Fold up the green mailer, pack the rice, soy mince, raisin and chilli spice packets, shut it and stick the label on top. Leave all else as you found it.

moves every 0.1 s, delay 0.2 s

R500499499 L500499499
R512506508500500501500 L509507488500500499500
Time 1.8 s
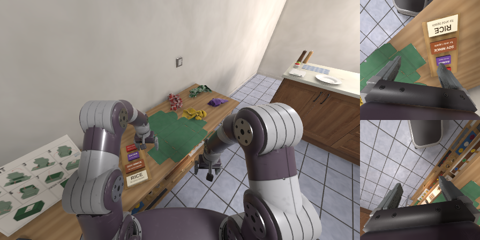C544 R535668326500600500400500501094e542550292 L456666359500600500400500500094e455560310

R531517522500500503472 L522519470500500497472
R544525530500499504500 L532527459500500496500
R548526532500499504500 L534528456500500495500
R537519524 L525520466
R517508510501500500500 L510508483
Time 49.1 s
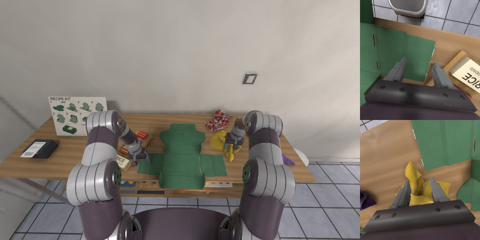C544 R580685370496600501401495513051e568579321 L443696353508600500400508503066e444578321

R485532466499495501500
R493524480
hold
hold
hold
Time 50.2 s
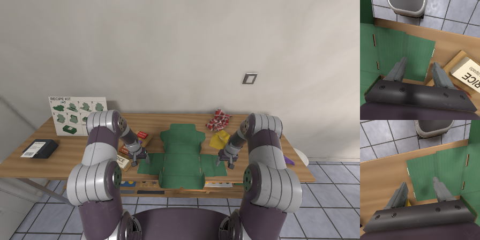C544 R569696351493600500400493503066e564578318 L443696354507600500400507503066e444578321

R501500500 L501499499
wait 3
R498510503 L500511503
R496520506 L500521507
R497519505e499512506 L500520506e499517514
R499512502e500510506 L501512501e499506507
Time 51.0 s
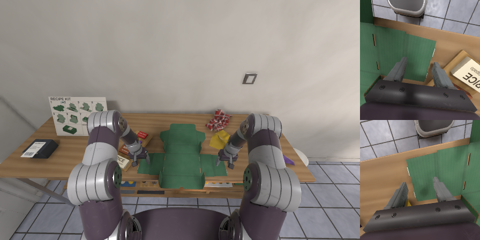C544 R569698352493600500400493503066e564580320 L443698355507600500400507503066e444579322

R495504499501498500500 L505504497501502500500
R491503498501496500500 L509503497500504500500
R492501499 L509501497
R495498500500499502500 L506498499
R496497500503499503500 L505497499503500497500
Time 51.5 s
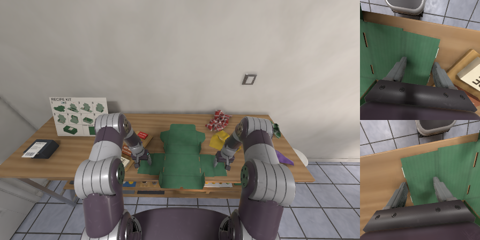C544 R567704354495600501400495500067e563585323 L444704357506600500400505506067e445584327

R496496498506499502500 L504496497507501497500
R496495497508499501500 L504496496508501498500
R496496497508499501500 L504496497508500499500
R496497497508499502500 L504496498508500498500
R496497498508500502500 L504497498507500498500
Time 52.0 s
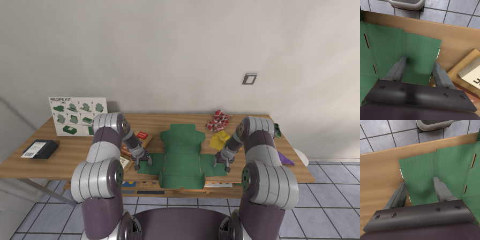C544 R566702353495600508400495499068e563583319 L445703356506599508400506506069e445582323

R496496498508500501500 L504497498507500498500
R496496499507501502500 L504496498507499498500
R496495500504505504500 L503495499504495496500
R497494501500509506500 L503494501501492494500
R497491502499507506500 L504492502499493494500
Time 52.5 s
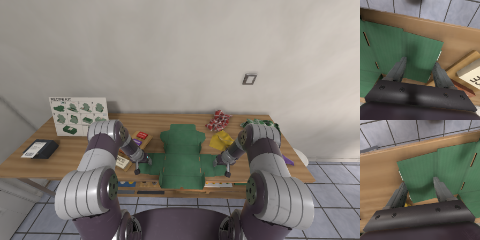C544 R566701354495597523400495500068e562583310 L445701356506597523400505504068e446582314

R495489501500504505500 L505488501499496495500
R493485499500501505500 L507485498499499495500
R491483498500499506500 L509482497500501494500
R488481498500498509500 L512481497500502490500
R485482497499497512500 L515482497499503487500
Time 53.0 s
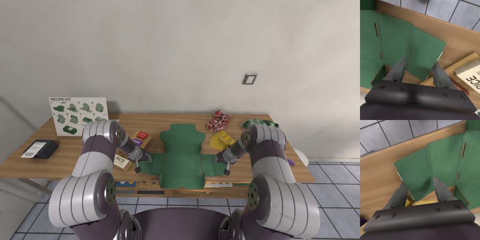C544 R565696354490596525401487510067e562580307 L446696357511597524401512495067e445579311

R481486497499495512500 L519486497498505488500
R480491498498493510500 L520491497497507490500
R491497499498494506500 L509497498498506495500
R504502499498496502460 L496502499499504499460
R509504499499497499460 L490504499499504501460
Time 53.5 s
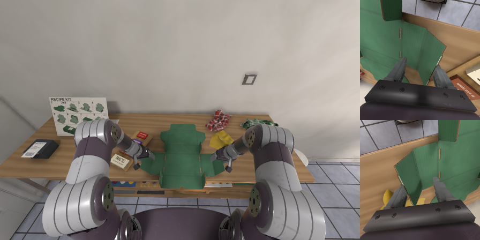C544 R557688354472594522404471502066e563576305 L454688356529594520404529502066e444575309

R510503499499497499460 L490504499499503501460
R506502499499498499470 L494503499499502500473
hold
hold
hold
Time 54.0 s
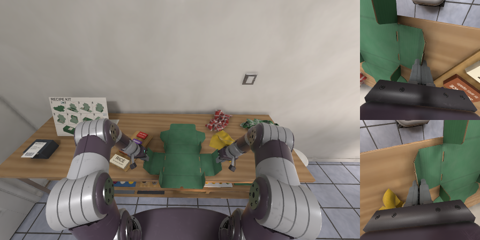C544 R560689354471594517404471498004e565578307 L451690356531594515405530507004e442577311

R498489499499499493500 L503489499499500507500
R494480500497499488500 L507480500497500513500
R490477503498499486500 L510477501498500515500
R486479505499499486500 L512479502499500515500
R483481507500499488500 L515480505500499514500
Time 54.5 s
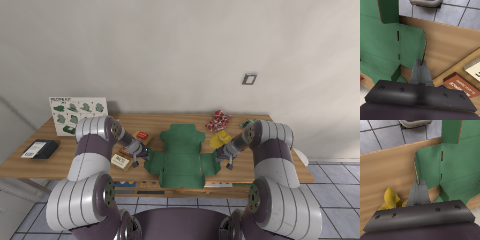C544 R559687354476596516403476501002e561573306 L452687356525596515403524504002e446572310

R480483508500499489500 L517481506500498513500
R479485508500500490500 L519482507500498512500
R479486508501500490500 L520484507500498511500
R479487508501500491500 L521486507501497509500
R478488508501500493500 L522487507501497507500
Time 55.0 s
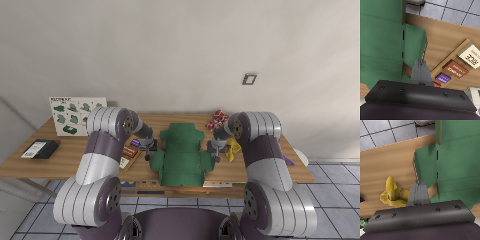C544 R550676357503599513400502502002e549565306 L460676358495599513400495501002e459564308

R477490507501500495500 L523490506500497505500
R476492506501500496500 L521491504
R475493506501500496500 L503482503498498491500
R478492505501500499532 L485473503496500482532
R496482503499499509500 L484480501497500485500
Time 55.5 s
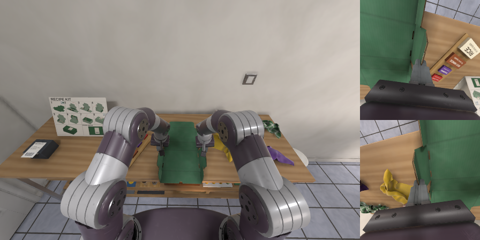C544 R538671361517598513401516503002e538566306 L471670362482597514402482500002e468564307

R515474502497498518500 L493492500
R517480501498499515500
hold
R502498500
R499499500501500500500
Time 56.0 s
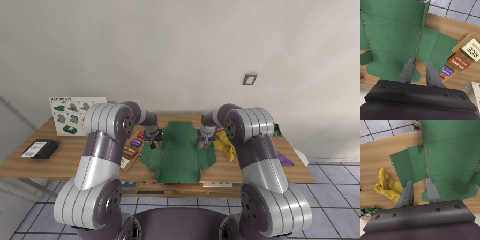C544 R537662363501599510400501500034e543561305 L467662363500599511400500501034e461559305

hold
hold
hold
hold
hold
